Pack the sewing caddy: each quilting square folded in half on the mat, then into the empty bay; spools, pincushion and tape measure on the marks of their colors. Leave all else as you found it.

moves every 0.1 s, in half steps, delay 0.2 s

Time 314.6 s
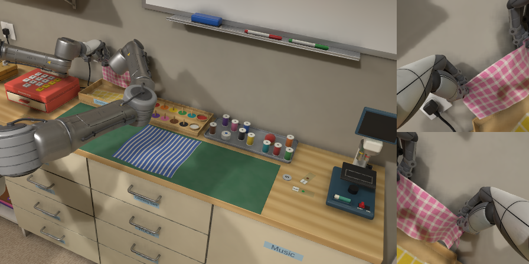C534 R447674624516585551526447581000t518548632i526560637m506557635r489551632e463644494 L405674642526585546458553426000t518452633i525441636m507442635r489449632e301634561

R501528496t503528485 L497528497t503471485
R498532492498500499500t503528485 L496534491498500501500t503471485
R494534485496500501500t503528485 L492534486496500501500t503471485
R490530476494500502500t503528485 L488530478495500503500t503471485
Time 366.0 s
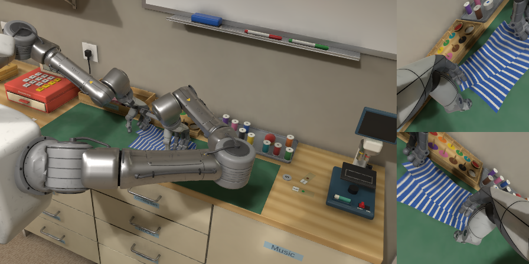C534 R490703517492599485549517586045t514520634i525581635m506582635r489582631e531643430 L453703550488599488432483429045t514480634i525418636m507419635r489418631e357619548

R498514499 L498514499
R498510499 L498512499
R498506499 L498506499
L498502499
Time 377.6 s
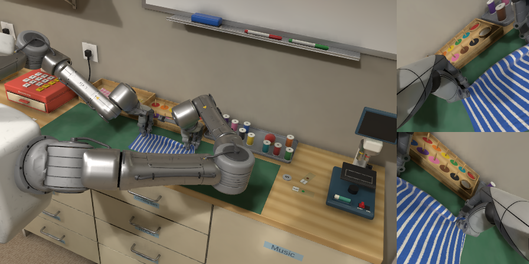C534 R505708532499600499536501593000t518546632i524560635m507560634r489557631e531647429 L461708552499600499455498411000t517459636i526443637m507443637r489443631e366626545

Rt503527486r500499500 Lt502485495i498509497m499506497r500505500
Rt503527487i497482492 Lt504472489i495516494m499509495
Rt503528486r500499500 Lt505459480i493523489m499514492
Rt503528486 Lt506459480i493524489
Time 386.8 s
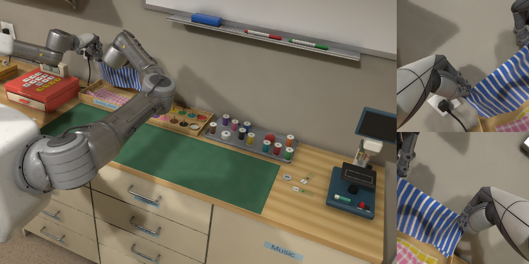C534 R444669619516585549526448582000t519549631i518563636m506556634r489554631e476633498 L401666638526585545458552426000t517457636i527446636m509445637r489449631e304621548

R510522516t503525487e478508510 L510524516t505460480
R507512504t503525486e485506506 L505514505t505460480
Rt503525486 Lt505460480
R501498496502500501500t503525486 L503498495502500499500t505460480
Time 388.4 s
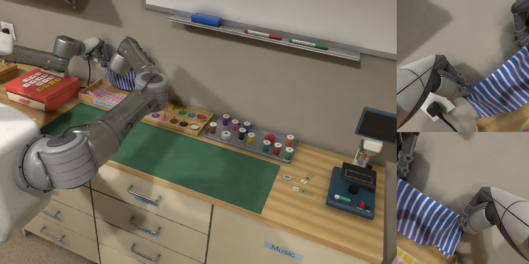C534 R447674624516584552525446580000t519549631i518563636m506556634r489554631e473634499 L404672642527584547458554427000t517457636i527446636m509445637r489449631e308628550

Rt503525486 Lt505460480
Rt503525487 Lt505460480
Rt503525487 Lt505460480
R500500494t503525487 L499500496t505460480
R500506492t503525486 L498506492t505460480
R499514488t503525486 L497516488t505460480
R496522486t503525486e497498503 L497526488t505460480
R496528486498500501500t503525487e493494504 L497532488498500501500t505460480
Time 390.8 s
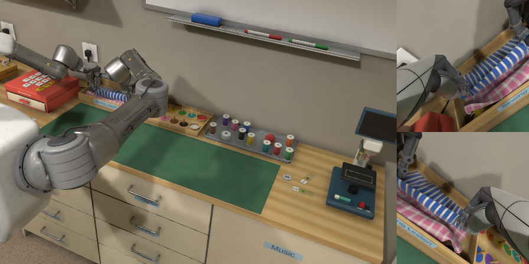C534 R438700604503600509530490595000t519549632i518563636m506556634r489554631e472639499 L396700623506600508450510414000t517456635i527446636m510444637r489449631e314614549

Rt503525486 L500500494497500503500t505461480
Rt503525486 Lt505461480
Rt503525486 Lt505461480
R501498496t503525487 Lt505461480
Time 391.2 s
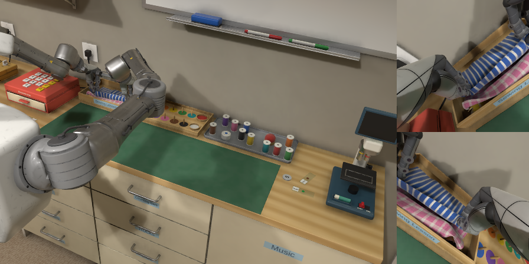C534 R438701603502600505530495595000t519549631i518563636m506556634r489554631e471639500 L395701622503600505451505413000t517456635i527446636m510444637r489449631e316612549

Rt502521489i504479491m500495497r500502500 Lt504466483i493518491m496511493r500498500
R500498494498500501500t499505497i505489495m500503500r500509500 L498496494499500502500t501485493i497504497m497501496r500492500
R498498492497500503500t497488502i504502499m500509501r500514501 L498496492497500503500t499506498i498490500m498490498r500486501
Rt497482503i501508500m501512502r500510500 Lt498513499i499488499m499488499r500482501
R500496494496500501500t496480503i501509500m501512501r500509500 L498498494496500501500t497516500i498485499m499487500r500489500
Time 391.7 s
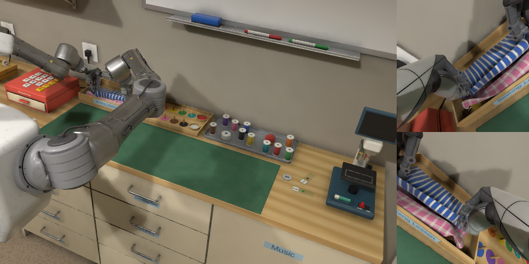C534 R437701603501600503530496595000t518548631i524562635m506560634r489561632e471639500 L395701621502600503451504413000t518455634i526442636m507441635r489442631e317611549

R500496494t498490502i501506501m500506501 L498498494497500503500t498511501i499491500m500493500r500494499
R498494494496500501500t500497500 L500494494497500503500t499503500i499497500m500498500
R501490496t500501500m500499500 L501490496
R501490496498500501500 L501490496t500499500
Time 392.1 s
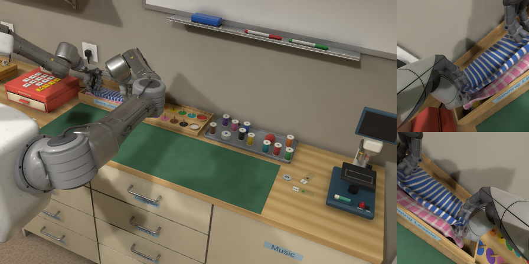C534 R437700602501600501530499595024t515530634i525570636m506571635r489570632e471639500 L394701621501600501451501413024t515470634i525429635m506430635r489430631e318609548

Rt500501500
hold
hold
hold
hold
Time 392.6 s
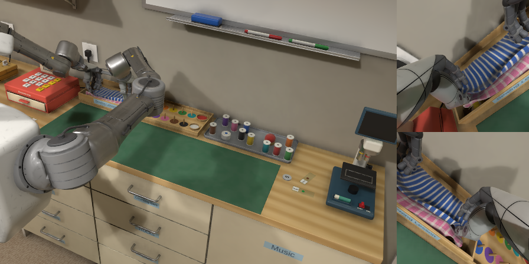C534 R437699602500600500530500595022t515532634i525570636m507570635r489570632e470639500 L395700620500600500451501413022t515469634i525430635m506430635r489430631e319608548

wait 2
R501492496 L499492496
R501484496 L499484496
R499474496 L501474496
R499468496 L501466496e513476495
R500466494 L498462494e511472493
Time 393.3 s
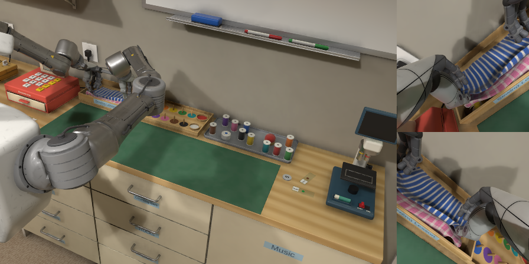C534 R437696602500600500530500595022t515532634i525570636m507570635r489570632e471637500 L394696620501600500450501413022t515469634i525430635m506430635r489430631e318607548

R500464492 L497464490e505478495
R497464488 L496464486e500480494
R496466485 L496466485e498484494
R496474485 L496474486
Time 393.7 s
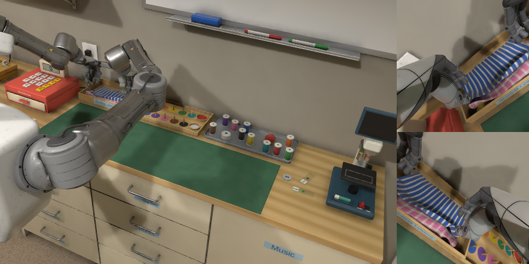C534 R437690601500600500530500595022t515532634i525570636m507570635r489570632e472633499 L394690619501600501451501413022t515469634i525430635m506430635r489430631e317600546

R497480488 L497482488
R498490494
L501496496
hold
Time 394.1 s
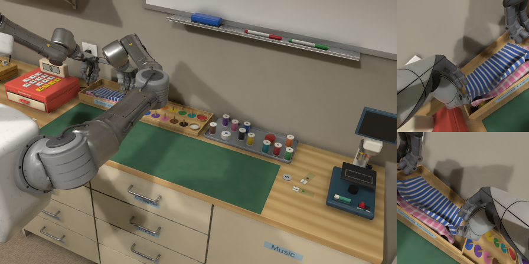C534 R436686599500600500530500595022t515532634i525570636m507570635r489570632e473631499 L393686617501600501451501413022t515469634i525430635m506430635r489430631e315598544

hold
R502494485502502499500t500498500i500501499m500502500r500502500 L495496489500502500500
R503492472504504499500t499495500i500505499m500505500r500505500 L491496480502504499500
R505490457506506498500t499492500i500508500m500509500r500508500 L484492471503506497500
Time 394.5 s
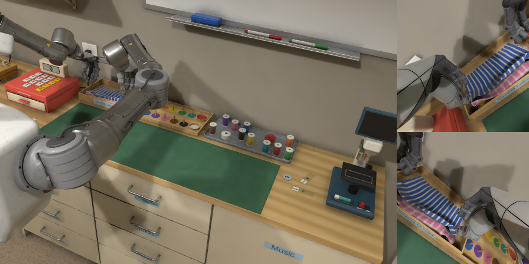C534 R436686598501600500531500595022t515531634i525570636m507570635r489571632e474631499 L393686617500600500450500413022t515469634i525430635m506430635r489430631e315598544

R506490445506506498500t499492500i500508500m500508500r500508500 L480492464505506497500
R506490436507508496500 L476492457507508496500
R508490434507510496500 L474492455507510496500
R507488432507510496500 L471492454505510495500
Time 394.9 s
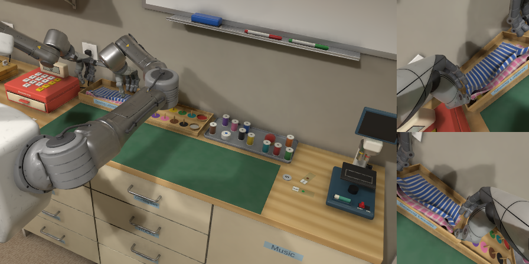C534 R437684588503600506535494593040t514523634i525579635m507579635r489580632e484628494 L389684610503600505446505416022t515469634i525430635m506430635r489430631e305598542

R507488432505508497500e534494479 L473492453505510495500
R508488436505508497500 L476492457505508495500
R508490442506508498500 L480492462505508495500
R506494453503506497500 L484494469503506497500
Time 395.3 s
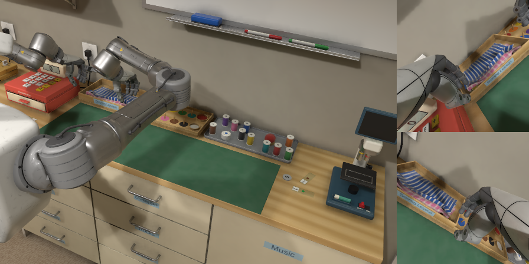C534 R439682574506599512541487590041t514522634i525579635m507579635r489580632e492625488 L383683601507599509441511420022t515469634i525430635m506430635r489430631e291600538

R504494468501504498500 L488496478501504498500
R502496483 L495498487
L498498494500502500500
hold
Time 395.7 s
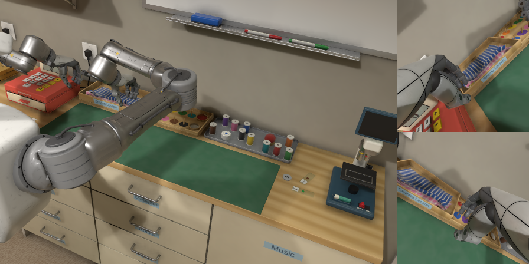C534 R439681567507599514544484588041t514522634i525579635m507579635r489580632e495623486 L380682597509599511439514422022t515469634i525430635m506430635r489430631e286602535

hold
B500499500
B504493500
B510481500
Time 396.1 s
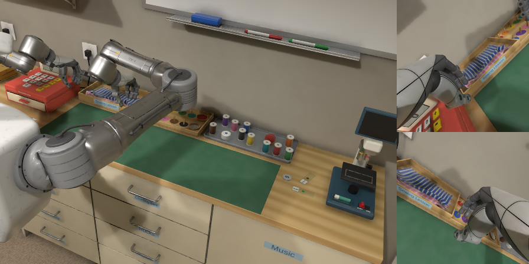C534 R440681567507599514544484589041t514522634i525579635m507579635r489580632e495623486 L380682597509599511438514423022t515469634i525430635m506430635r489430631e286602535

R508500498 B516467500
B521457499
B524450499
B526447500
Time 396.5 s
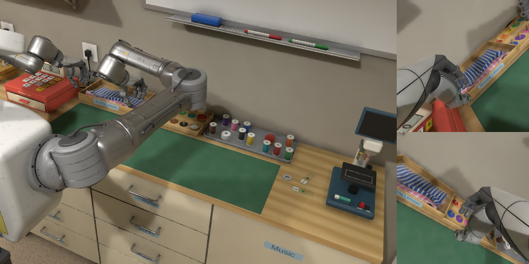C534 R454681568507599514544485588041t514522634i525579635m507579635r489580632e510623486 L395682598509599511438514423022t515469634i525430635m506430635r489430631e300602537

B525449500
B522455500
B517465499
B511478499
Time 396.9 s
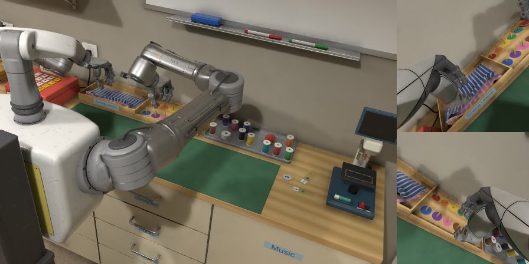C534 R480681569507599514544485589041t514522634i525579635m507579635r489580632e533623488 L421682599508599511438514423022t515469634i525430635m506430635r489430631e323602537

B505491500
hold
hold
hold
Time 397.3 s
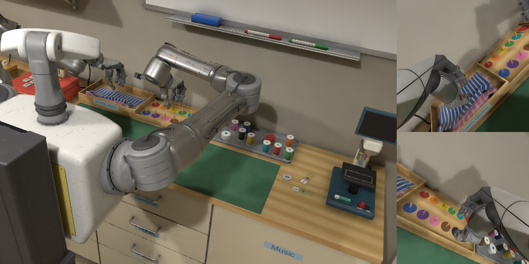C534 R484681569507599514544485588041t514522634i525579635m507579635r489580632e540623488 L425682599509599511438514423022t515469634i525430635m506430635r489430631e330602537

hold
hold
hold
hold
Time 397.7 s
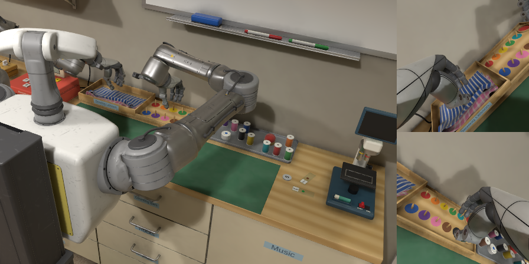C534 R484681570507599514544485588041t514522634i525579635m507579635r489580632e540623488 L425682599509599511438514423022t515469634i525430635m506430635r489430631e330602538

L501498498500498500500t500503500i500497500m500497500r500497500
L505498497499498502500t499506500i500494500m500494500r500494500
L509498496497496503500t499509500i500491500m500491500r500491500
L511500495497494503500t498510500i500489500m500489500r500489500
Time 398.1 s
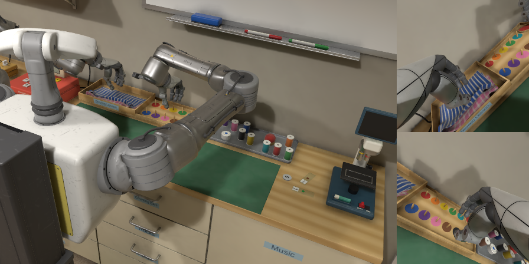C534 R484681570507599514544485588041t514522634i525579635m507579635r489580632e539623488 L425682599508599510439513422027t515471634i525428635m506428635r489427631e331601538

L513502495497492503500t498511500i500489500m500489500r500489500
R501498498 L513504495495492503500t498511500i500489500m500489500r500489500
L513506495495492505500t498511500i500489500m500489500r500489500
L513508495495492505500t498511499i500489500m500489500r500489500
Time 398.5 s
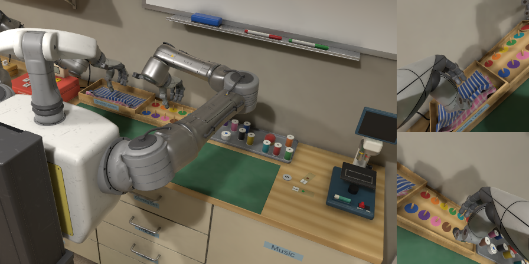C534 R484681570507599514544485588041t514522634i525579635m507579635r489580632e539623488 L427683598506600507443509419054t513484634i525414635m506414635r489414631e334600540

L513512493497490503500t499508499i500492500m500492500r500492500
L513514493497492503500t499505500m500495500
L513516493497492503500r500498500
L515516494497492503500
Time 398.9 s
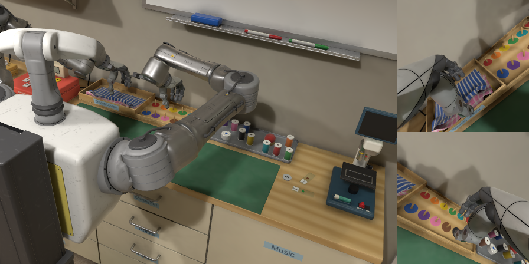C534 R484681570507599514544485588041t514522634i525579635m507579635r489580632e539623488 L430686597502600504448504415076t511495634i525403635m506403635r489402631e339601542

L513520495497492503500
L511522493496492501500
L509524494498494501500
L507522494499496502500
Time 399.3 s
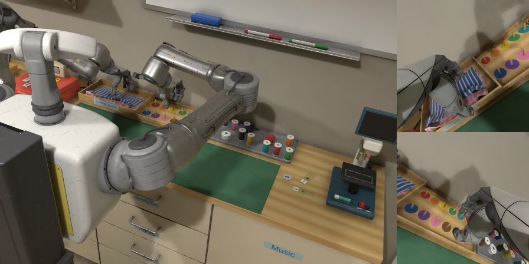C534 R484681570507599514544485588041t514522634i525579635m507579635r489580632e539623488 L432691596501600501453501411077t511496634i525403635m506402635r488402631e343602544

L505516497499496502500
L505510497
Le509502504
hold
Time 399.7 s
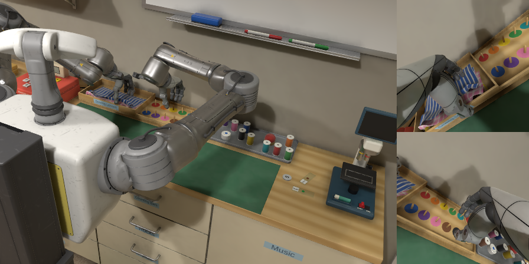C534 R484681570507599514544485588041t514522634i525579635m507579635r489580632e539623488 L433695596500600500455500410077t511496634i525403635m506402635r488402631e346605546

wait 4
L501498498
hold
hold
L501502498
L501506498
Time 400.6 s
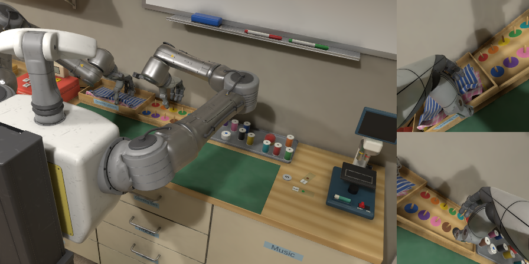C534 R484681570507599514544485588041t514522634i525579635m507579635r489580632e539623488 L434695596500600500455500411077t511496634i525403635m506402635r488402631e346604546

L501510498
L499514496
L498516494
L498518492
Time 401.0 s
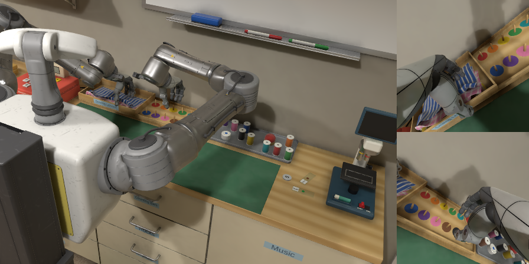C534 R484681570507599514544485588041t514522634i525579635m507579635r489580632e539623488 L433698596500600500455500410077t511496634i525403635m506402635r488402631e346606546

L498518492
L497518490
L496512486
L494508483
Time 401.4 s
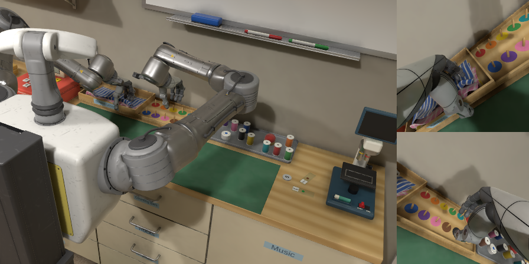C534 R484681570507599514544485588041t514522634i525579635m507579635r489580632e539623488 L433702595500600500455500410077t511496634i525403635m506402635r488402631e346609547

L493504481e500500500
L493500479
L495494481
L495492483
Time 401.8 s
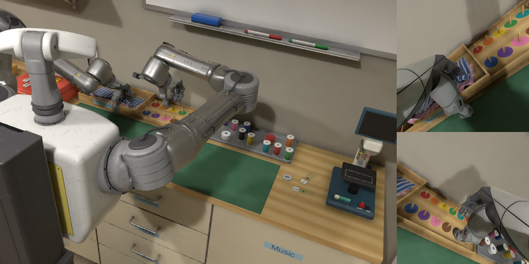C534 R484681570507599514544485588041t514522634i525579635m507579635r489580632e539623488 L431703591500600500455500411077t511496634i525403635m506402635r488402631e344610547

L495492487
L497494488
hold
L501496496
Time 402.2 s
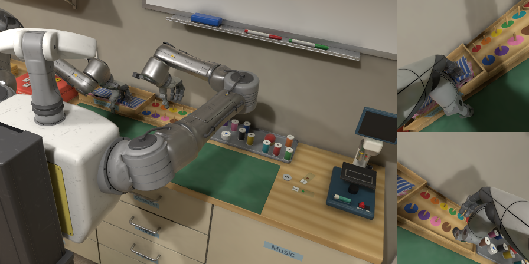C534 R484681570507599514544485588041t514522634i525579635m507579635r489580632e539623488 L430702589500600500455500411077t511496634i525403635m506402635r488402631e342609546

hold
hold
L498496494
L497494490
L497492488
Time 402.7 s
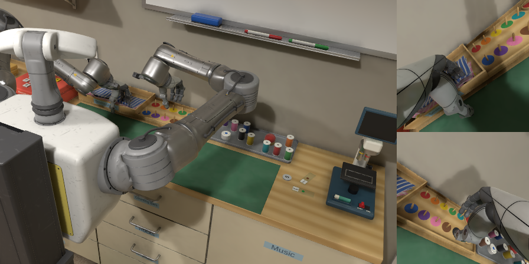C534 R484681570507599514544485588041t514522634i525579635m507579635r489580632e539623488 L430702588500600500455500411077t511496634i525403635m506402635r488402631e342609546

L497492488
L497492490
L497492490
hold
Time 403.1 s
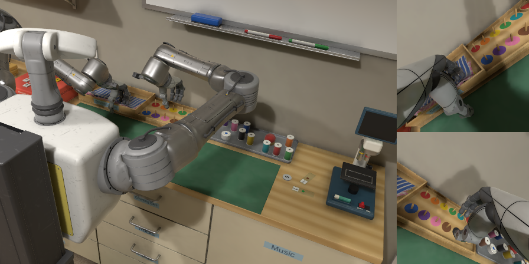C534 R484681570507599514544485588041t514522634i525579635m507579635r489580632e539623488 L429701586500600500455500411077t511496634i525403635m506402635r488402631e341608545

hold
hold
L501488498
L499476498
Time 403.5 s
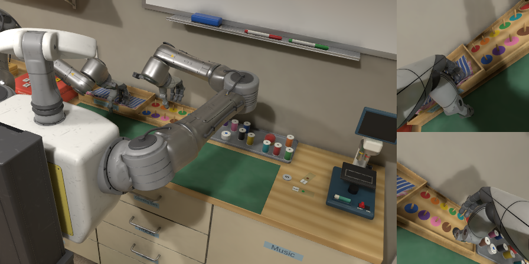C534 R484681570507599514544485588041t514522634i525579635m507579635r489580632e539623488 L429700586500600500455500411077t511496634i525403635m506402635r488402631e340608545

L498462499502500499500
L494452502502502499500
L482448509505506497500e478474481
L472452518509510496500
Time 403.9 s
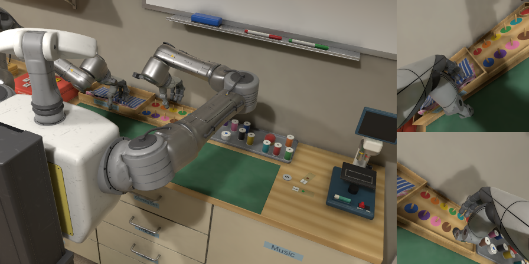C534 R484681570507599514544485588041t514522634i525579635m507579635r489580632e539623488 L428693586500600501455501411077t511496634i525403635m506402635r488402631e338604543

L461462527509512496500
L456474530507512496500
L453482533507512494500
L453486533507512494500
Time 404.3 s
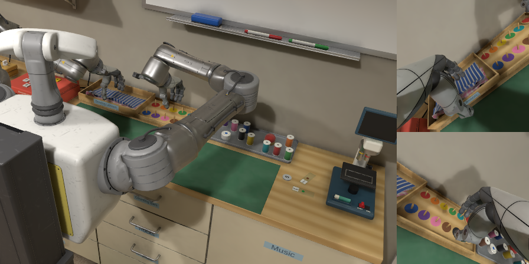C534 R484681570507599514544485588041t514522634i525579635m507579635r489580632e539623488 L420685593504600507447509416077t511496634i525403635m506402635r488402631e329601537

L454490530505510497500
L458492529505508497500
L469494523503506497500
L477496514502504499500
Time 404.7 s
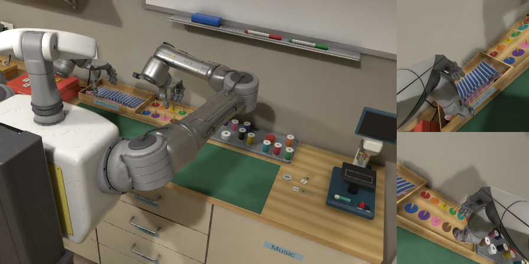C534 R484681570507599514544485588041t514522634i525579635m507579635r489580632e540623488 L410683600508599511441513420077t511496634i525403635m506402635r488402631e321603532

L489498505
L498496501
hold
hold
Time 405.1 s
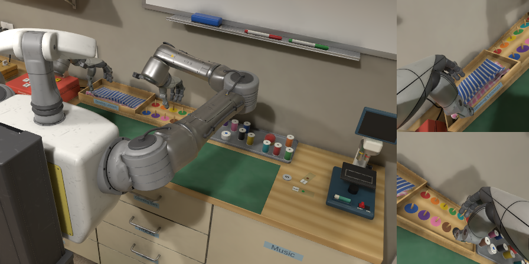C534 R484681570507599514544485588041t514522634i525579635m507579635r489580632e540623488 L408683602508599511440514421077t511496634i525403635m506402635r488402631e319603531

R514498492
R531498486500502500500
R554498476
R567498470501502502500
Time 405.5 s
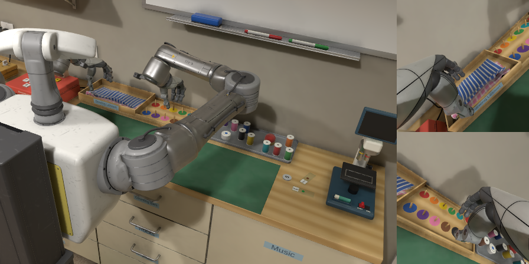C534 R487681568507599514545485588041t514522634i525579635m507579635r489580632e542623486 L408683602508599511440514421077t511496634i525403635m506402635r488402631e319603531

R578500467499504502500
R586500465498504501500
R588500465498504501500
R588500465500504500500
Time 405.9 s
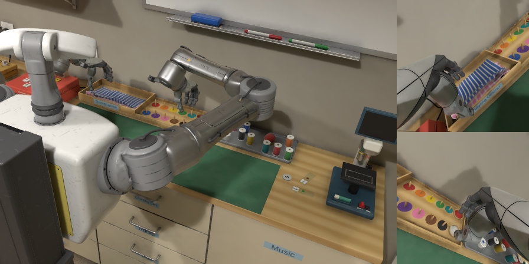C534 R503681562507599513547485587041t514522634i525579635m507579635r489580632e553622475 L408683602508599511440514421077t511496634i525403635m506402635r488402631e319603531

R586500465500504500500
R586500465498504501500
R588502465498504501500
R588502467500504500500
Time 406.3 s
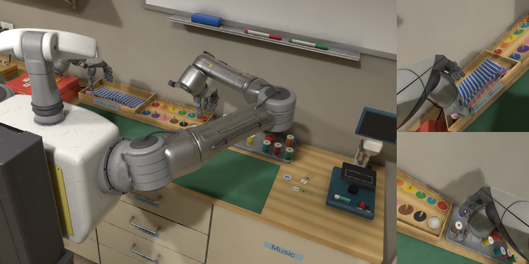C534 R524682554507599512549486586041t514522634i525579635m507579635r489580632e563622461 L408683602508599511440514421077t511496634i525403635m506402635r488402631e319603531

R587500467500504500500
R586500465500504500500
R588502465500506500500
R588504465500506500500
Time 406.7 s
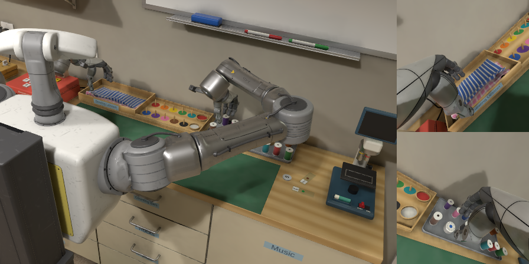C534 R541682548507599512551486585041t514522634i525579635m507579635r489580632e570621447 L408683602508599511440514421077t511496634i525403635m506402635r488402631e319603531

R586504465500504500500
R586506465500504500500
R587506467500506500500
R587508467
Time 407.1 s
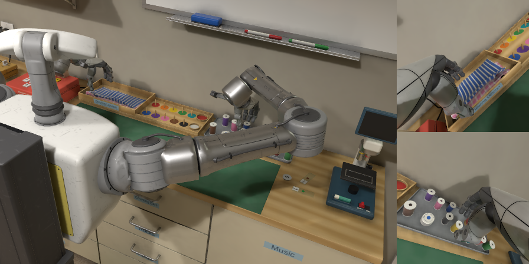C534 R560683541508599512554486583041t514522634i525579635m507579635r489580632e574621434 L408683602508599511440514421077t511496634i525403635m506402635r488402631e319603531

R585512470500504500500
R583516470500504500500
R579522477
R570528482502502499500
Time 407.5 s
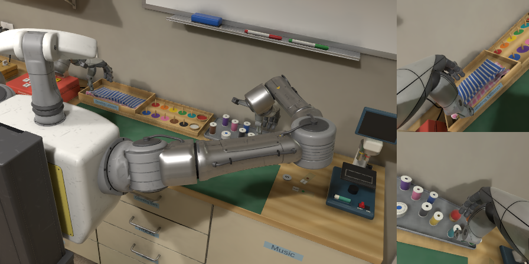C534 R578686535508599511557487581041t514522634i525579635m507579635r489580632e576621424 L408683602508599511440514421077t511496634i525403635m506402635r488402631e320603531

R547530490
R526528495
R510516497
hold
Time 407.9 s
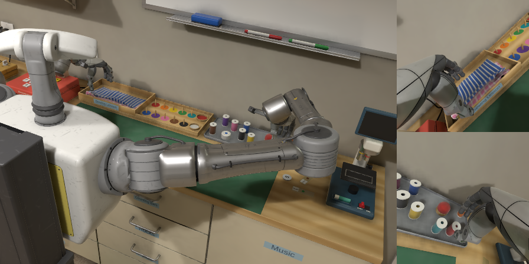C534 R589693533508599511558486581041t514522634i525579635m507580635r489580632e577624421 L409683602508599511440514421077t511496634i525403635m506402635r488402631e320603531

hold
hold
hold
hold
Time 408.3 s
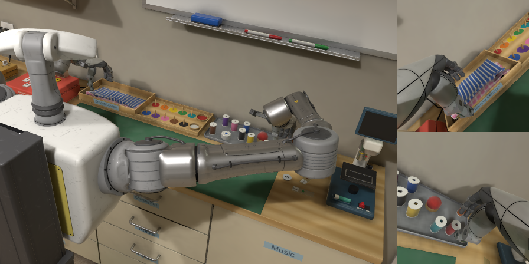C534 R590693532508599511558486581041t514522634i525579635m507580635r489580632e577625421 L408683602508599511440514421077t511496634i525403635m506402635r488402631e320603531

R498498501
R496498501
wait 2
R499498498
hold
